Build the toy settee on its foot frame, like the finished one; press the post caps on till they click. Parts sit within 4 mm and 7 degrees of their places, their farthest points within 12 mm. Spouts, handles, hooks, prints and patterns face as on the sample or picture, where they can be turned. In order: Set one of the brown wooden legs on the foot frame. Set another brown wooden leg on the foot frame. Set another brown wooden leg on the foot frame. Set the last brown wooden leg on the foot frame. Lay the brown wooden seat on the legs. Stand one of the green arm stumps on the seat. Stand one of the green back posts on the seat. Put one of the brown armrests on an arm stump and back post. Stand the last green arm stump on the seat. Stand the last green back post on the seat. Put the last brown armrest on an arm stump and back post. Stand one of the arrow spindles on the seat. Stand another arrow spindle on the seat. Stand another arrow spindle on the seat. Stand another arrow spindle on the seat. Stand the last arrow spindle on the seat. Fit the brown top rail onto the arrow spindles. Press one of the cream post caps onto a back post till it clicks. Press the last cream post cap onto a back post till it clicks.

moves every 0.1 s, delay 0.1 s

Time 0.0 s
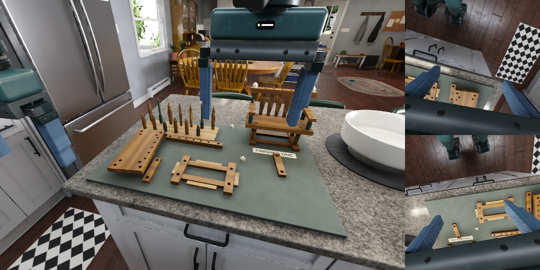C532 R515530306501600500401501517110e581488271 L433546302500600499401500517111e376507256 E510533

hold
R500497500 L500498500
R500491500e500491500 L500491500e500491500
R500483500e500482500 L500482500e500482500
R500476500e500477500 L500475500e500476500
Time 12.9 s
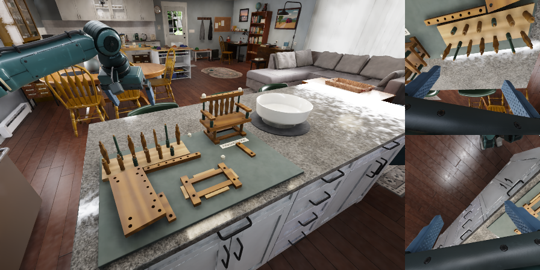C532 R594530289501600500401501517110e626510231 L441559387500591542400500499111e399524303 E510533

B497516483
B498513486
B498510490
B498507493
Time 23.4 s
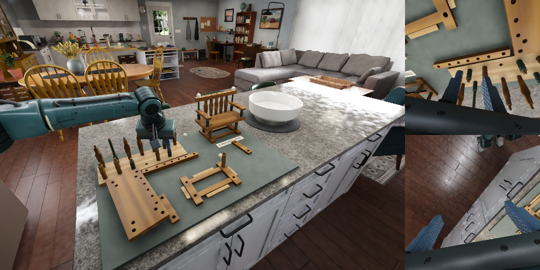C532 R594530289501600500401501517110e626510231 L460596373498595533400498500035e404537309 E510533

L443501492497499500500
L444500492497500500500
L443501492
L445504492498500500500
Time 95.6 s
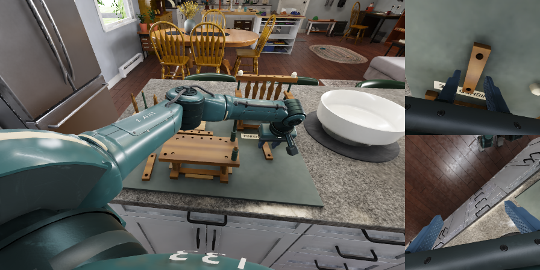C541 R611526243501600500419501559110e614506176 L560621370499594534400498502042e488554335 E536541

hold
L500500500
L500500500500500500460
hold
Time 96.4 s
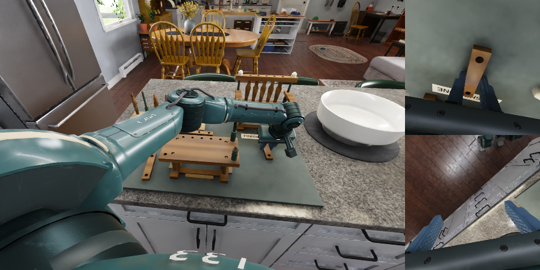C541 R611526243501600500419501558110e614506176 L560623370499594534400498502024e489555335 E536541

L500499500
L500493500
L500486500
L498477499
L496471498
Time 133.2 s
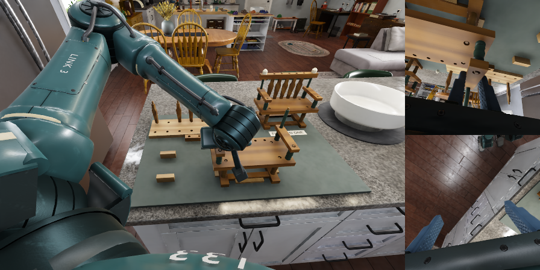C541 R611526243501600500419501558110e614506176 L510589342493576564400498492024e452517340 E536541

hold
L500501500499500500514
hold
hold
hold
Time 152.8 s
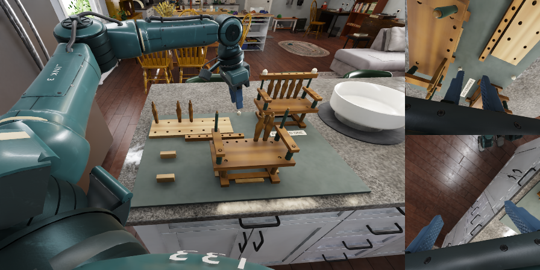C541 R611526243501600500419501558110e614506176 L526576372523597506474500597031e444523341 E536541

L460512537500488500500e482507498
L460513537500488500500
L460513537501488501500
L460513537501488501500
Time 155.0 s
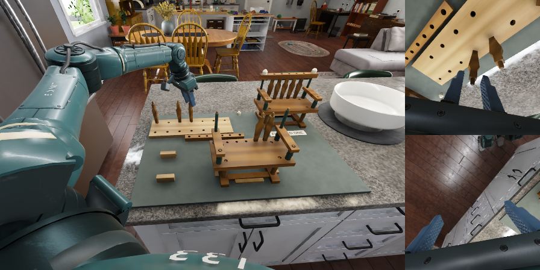C541 R611526243501600500419501558110e614506176 L485598410518597515436500577031e432534340 E536541

L500503500500500500500
hold
L500500500500500500470
hold
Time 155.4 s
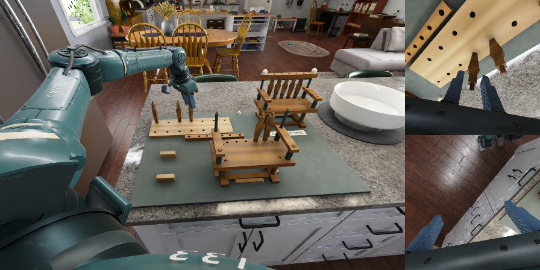C541 R611526243501600500419501558110e614506176 L485600410518597515436500577031e433535340 E536541

hold
hold
hold
hold
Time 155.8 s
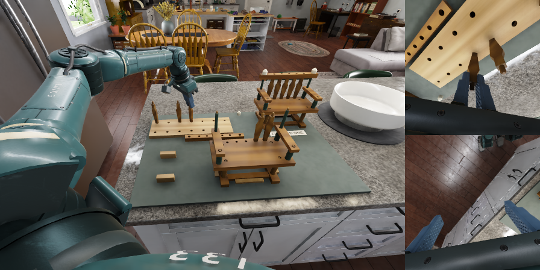C541 R611526243501600500419501558110e614506176 L485600410518597515436500577013e433535341 E536541

L500499499
L500494499
L500488500
L502480498500499500500e499488498
L505474494500497500500
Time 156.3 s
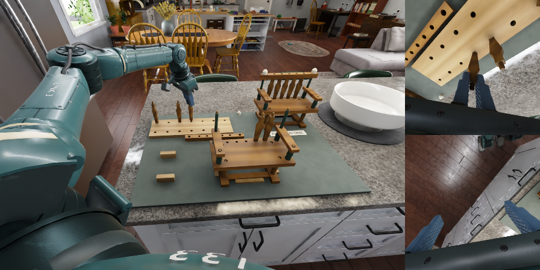C541 R611526243501600500419501558110e614506176 L485597410518597515436500577013e433535340 E536541

L513471486500493500500
L520471479500489500500
L526470472500486500500
L529471469500484500500
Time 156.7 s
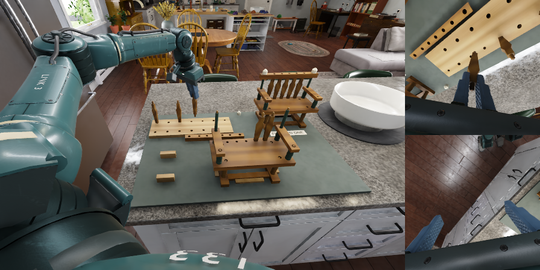C541 R611526243501600500419501558110e614506176 L491585403515597518427499569013e431528339 E536541

L531475466500483500500
L532480465499482500500e512483500
L533488464499481500500e515483500
L534495463500481500500
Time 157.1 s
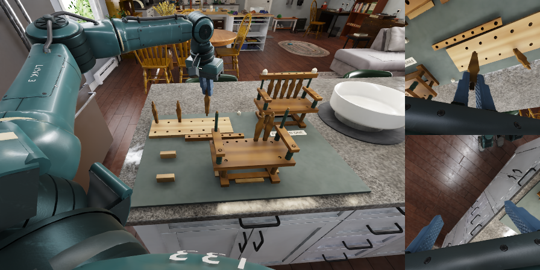C541 R611526243501600500419501558110e614506176 L504575390510597522413498548013e434522339 E536541

L534500463500481500500
L535500463500481499500
L535500462499480499500
L535500462499480500500e536488500
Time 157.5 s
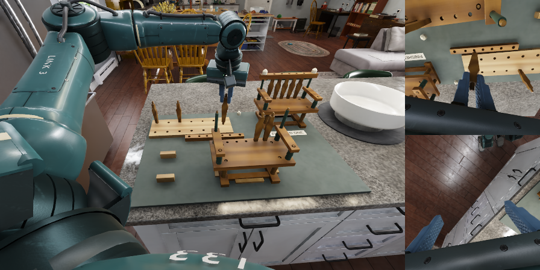C541 R611526243501600500419501558110e614506176 L519574374504597525403498523013e443517339 E536541

L534500463500481500500e538487498
L530500467500483500500e534488496
L523500474500487499500
L515500484500491499500
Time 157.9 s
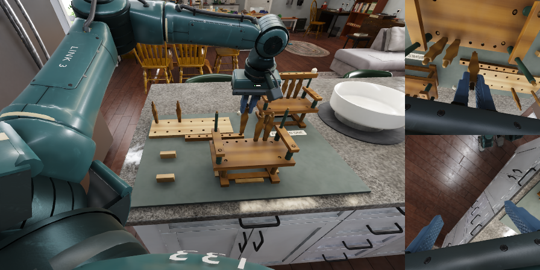C541 R611526243501600500419501558110e614506176 L531574361497597526400497500013e458512339 E536541

L507500493
L502500498
hold
hold
L499505500
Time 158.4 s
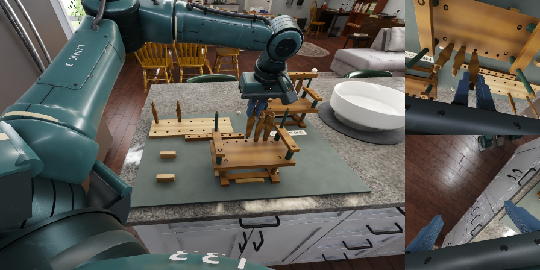C541 R611526243501600500419501558110e614506176 L535574357496597525400498492013e462511338 E536541

L499509500
L499511501
L500510501
L500511501
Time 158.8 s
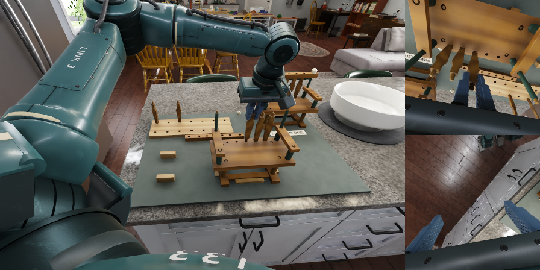C541 R611526243501600500419501558110e614506176 L535577357496597525400498492013e462513339 E536541

L500513500
L500514501499499500500
L500512501
L500512501
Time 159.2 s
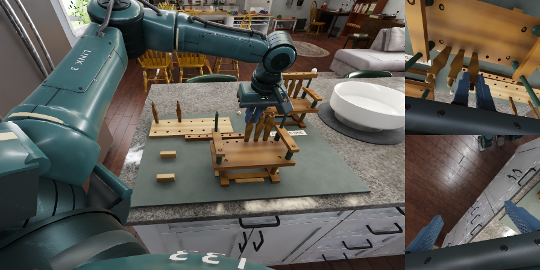C541 R611526243501600500419501558110e614506176 L535580358496597525400499491013e463515340 E536541

hold
L500508500
L500505500
L500504500
hold
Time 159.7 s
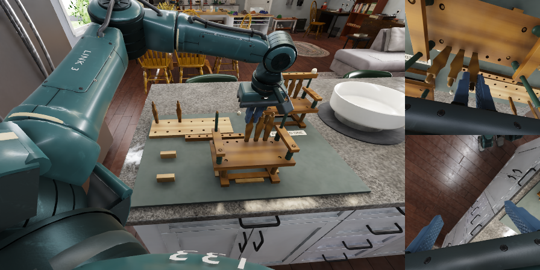C541 R611526243501600500419501558110e614506176 L535580358496597525400498491013e463515340 E536541

L500504499500501500500
hold
hold
L500503500
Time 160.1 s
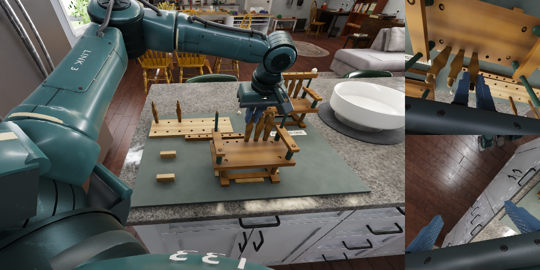C541 R611526243501600500419501558110e614506176 L535580357496596526400498492013e463515340 E536541

L500501500499500501510
L499501499499500501509
L500501500500500500500
L500500500
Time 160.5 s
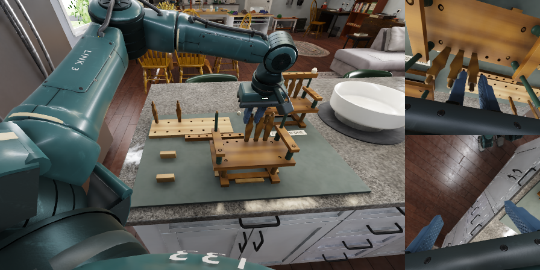C541 R611526243501600500419501558110e614506176 L534581357495597525400497492022e463515339 E536541

L500498500
L500494500
L500489500
L498481501e497491497
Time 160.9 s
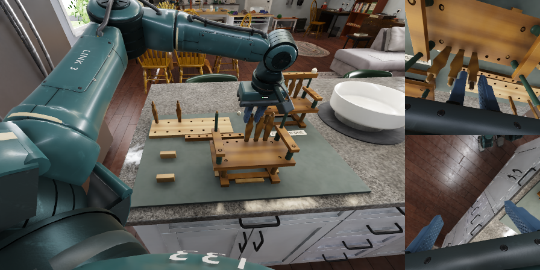C541 R611526243501600500419501558110e614506176 L535580357496597526400498492022e462514339 E536541

L494477504500501500500e493488496
L485484513
L474496522500502500509
L465506530500503500500
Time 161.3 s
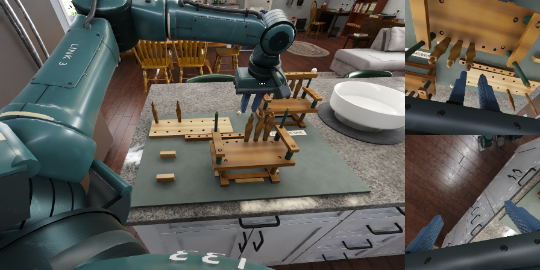C541 R611526243501600500419501558110e614506176 L530572361496597526400498493022e459511338 E536541

L459511534500504500500
L457512536500503500500e464511500
L457512537500503500500e465511498
L458512537500503500500e470512498
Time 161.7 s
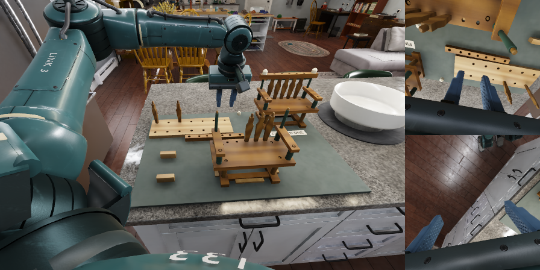C541 R611526243501600500419501558110e614506176 L516576372497597525400498497031e445516339 E536541

L458513536500504501500e472514497
L457513536500504500500e475514497
L457512536500503500500e477513496
L458512536501503500500e481511496
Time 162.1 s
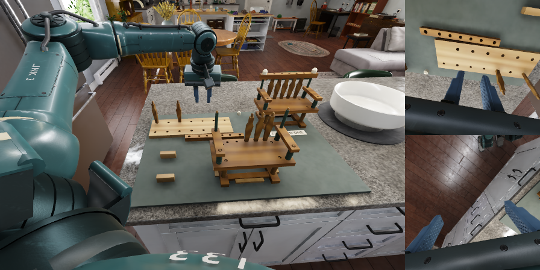C541 R611526243501600500419501558110e614506176 L496581389499597524400498503031e433521338 E536541

L458512536501503501500e486510497
L459512535500503500500e489511498
L462511532500503500500e493509499
L471509524500503500500
